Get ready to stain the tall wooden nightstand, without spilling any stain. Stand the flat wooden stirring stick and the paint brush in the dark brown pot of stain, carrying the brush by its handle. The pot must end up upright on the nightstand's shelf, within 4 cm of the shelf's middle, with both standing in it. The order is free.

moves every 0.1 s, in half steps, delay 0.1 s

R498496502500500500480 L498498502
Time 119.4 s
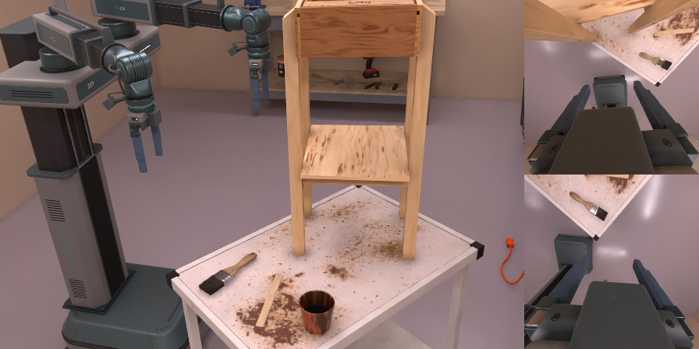C529 R416659563500600500473500404080e401596584 L486659653500600501473501404080e466596668

R507496509500494500500 L491496517502500500500
R521496520500486500500 L481496539506498500500
R536496533500476502500 L471496562512496499500
R549496540500468502500 L462494581516494499500
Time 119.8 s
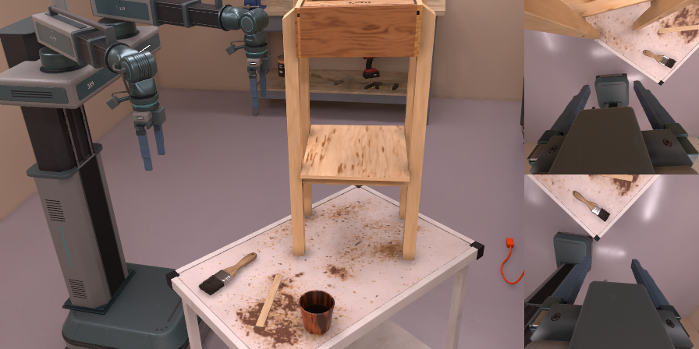C529 R422659568498600500486499401060e405596587 L481659662500600507475507403080e463596672

R555496542500464502500 L457494589518492501500
R555496544500464502500 L455492591518492501500
R555496544500464502500 L455492591518494499500
R555496544500464500500 L455490591518494499500
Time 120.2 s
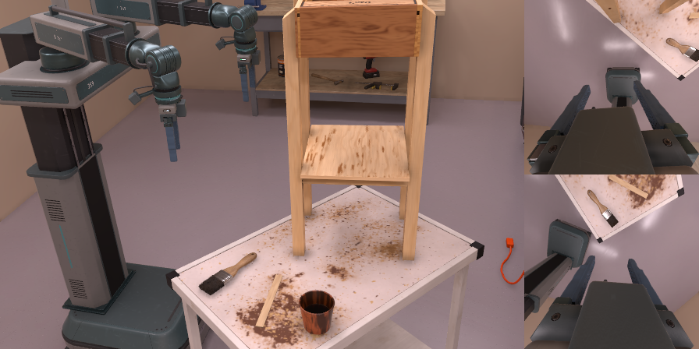C529 R433659576497600499509499400060e417596594 L473658678499598518479518404080e454596682

R555496546500464500500 L455488591518494501500
R555496546500464500500 L457488589518494501500
R555496544500464502500 L457486589518494499500
R555496544500464502500 L455484589518492499500
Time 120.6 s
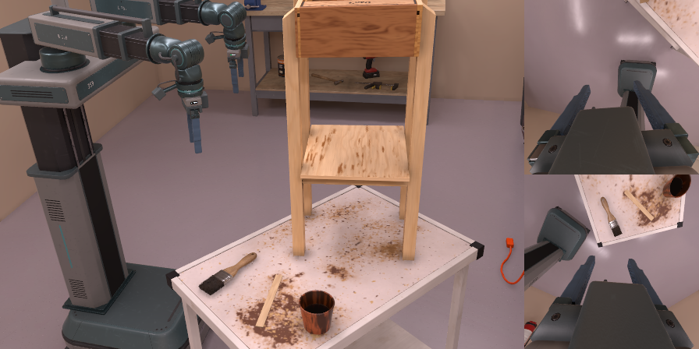C529 R445659585496600498536499407060e428596602 L464656697498595531484530406080e445596692

R555496544500464502500 L455484589518492499500
R555496546498462500500 L455482589518494501500
R553496546498462500500 L455482589518494501500
R553496546500464502500 L453480589518492499500
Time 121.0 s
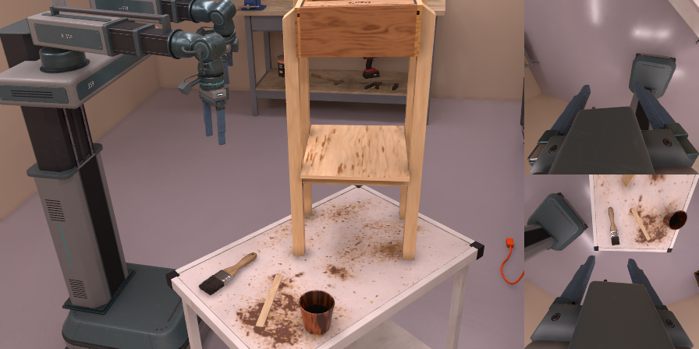C529 R458659594496600495560499420060e438596610 L455653716495590543489542410080e437596703

R547496540500468502500 L458482577516494499500
R538498531500474500500 L467484562514496499500
R523498520500484500500 L479488539508496501500
L491494515504498500500
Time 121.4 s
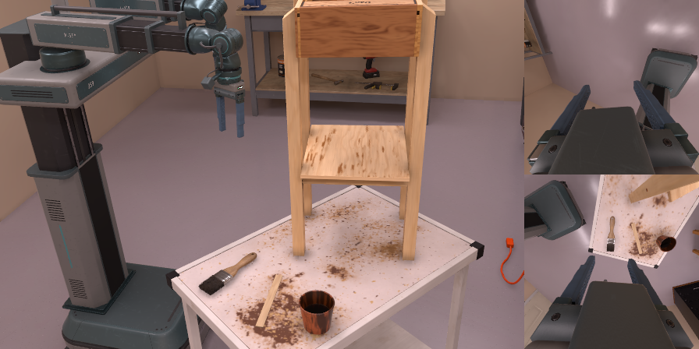C529 R466658601495600494574500433060e446596616 L448650729494586551492550414080e430596710

R500498502
L498496500
hold
hold
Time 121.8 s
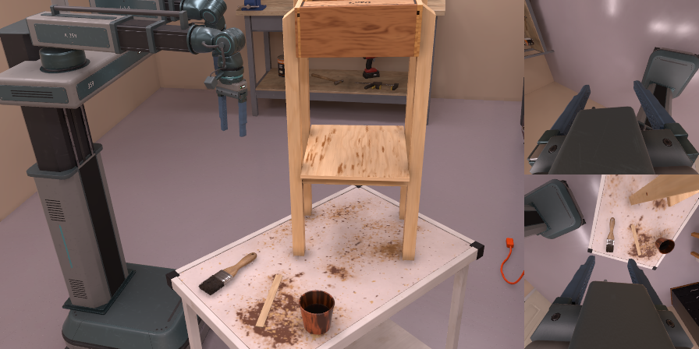C529 R467659601495600495575500433060e447596616 L448650730494586551492551414080e430596710

hold
L496498502
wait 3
R498498502
R498502502 L498504502
R498510502e500512500 L498510502e500512500
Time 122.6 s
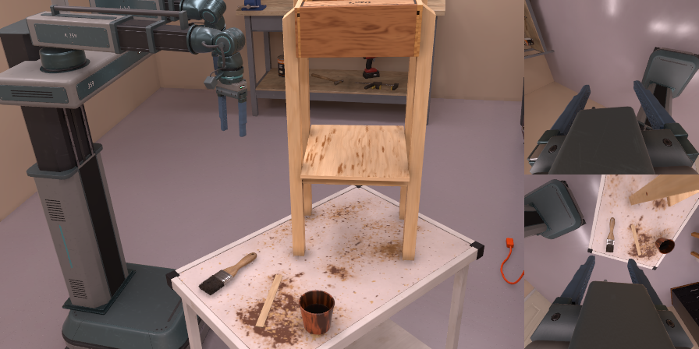C529 R466659601495600495575500433060e447596616 L448650730494586551492551414080e430596710

R498518502e500520500 L498518502e500520500
R498524502e500526500 L498524502e500526500
R498530502e500532500 L498530502e500532500
R498534502e500538498 L498536502e500538500
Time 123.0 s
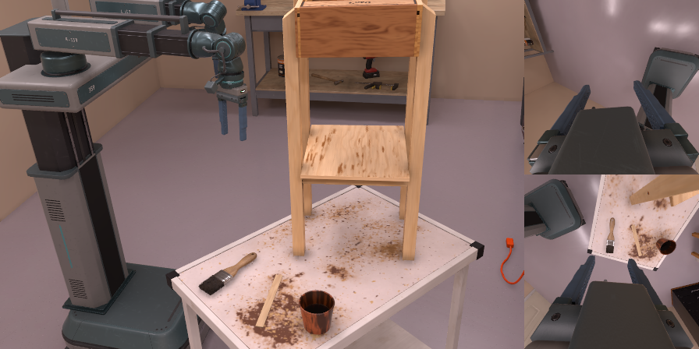C529 R466663601495600495575500433060e447602616 L448654730494586551492551414080e430602710

R498540502e500540498 L498542500e500540500
R498548502e498544498 L498548500e500544502
R498552500e498544498 L498552502e498544506
R498554500e498544498 L498554502e498544506
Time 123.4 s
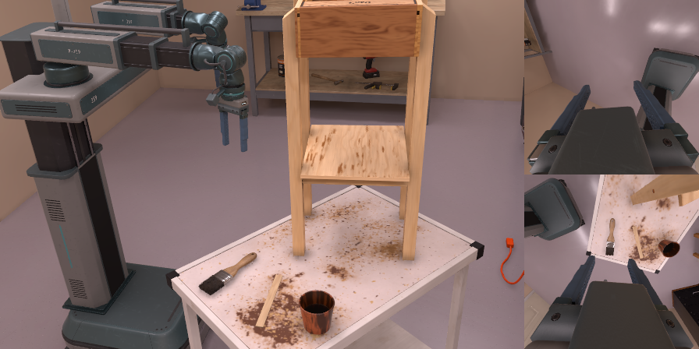C529 R466673601495600495575500433060e447611616 L448664730494586551492550414080e430611711

R498554502500500500500e498544498 L498552502e500544502
R498554502e498544500 L498550502e500544502
R498556502e500544500 L498552502e500544502
R498554500e500544500 L498550500e500544500
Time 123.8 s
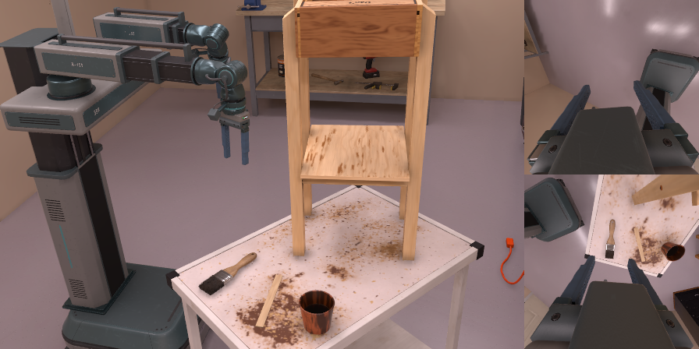C529 R466683601496600495575500433060e446621616 L448674730494586550492549413080e430621711

R498554502e500544500 L498550500e500544500
R498556502e500544500 L498552502e500544502
R498556502e500544500 L496552502e498544502
R498554500e500544500 L498548502e500544500
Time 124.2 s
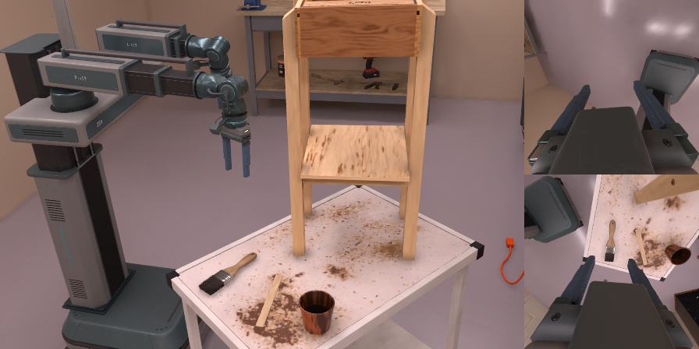C529 R466693601496600495575500433060e446631616 L448684730494587550492549413080e430631711

R498554500e500544500 L498550500e500544500
R498554500e500544500 L498550500e500544500
R498556502e500544500 L498552502e500544502
R498556502e500544500 L498552502e500544502
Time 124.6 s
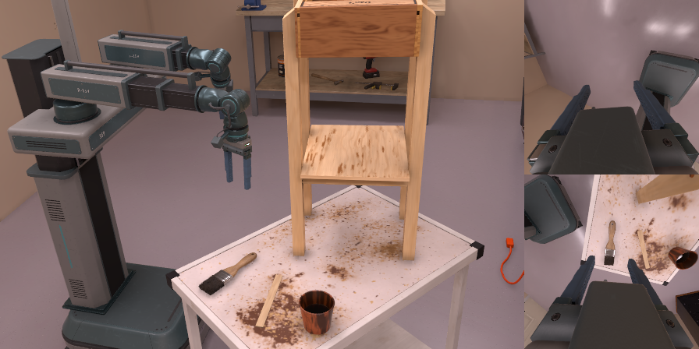C529 R466703601496600495575500433060e446641616 L448694730494586550492549413080e430641711

R498556502e500544500 L498552502e500544502
R498554502e500544500 L498550500e500544500
R498554502e500544500 L498550500e500544500
R500556500e500544500 L498550500e500544500
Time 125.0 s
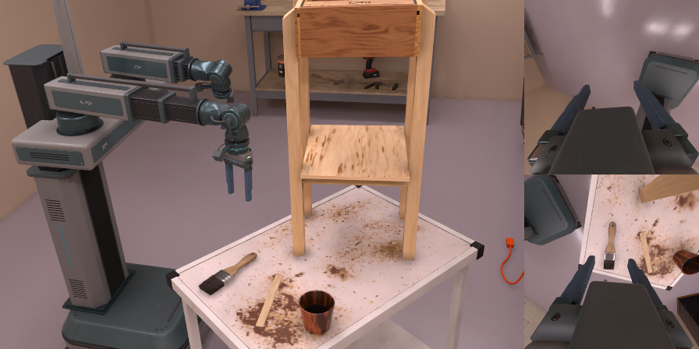C529 R466713601496600495575500433060e446651616 L448704730494587550492549413080e430651711

R500554500e500544498 L498550502e500544502
R498556502e500544500 L498552502e500544502
R498554502e498544500 L498550502e500544502
R498554502e500544500 L498550500e500544500
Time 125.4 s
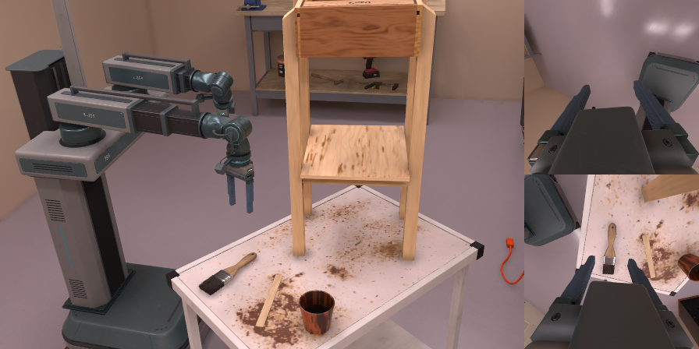C529 R466723601496600495575500433060e447661616 L448714730494587550492549413080e430661711

R498556500e500544500 L498552500e500544502
R498554500e498544500 L498550502e500544500
R498554500e500544500 L498550502e500544502
R498554502e500544500 L500550500e500544500
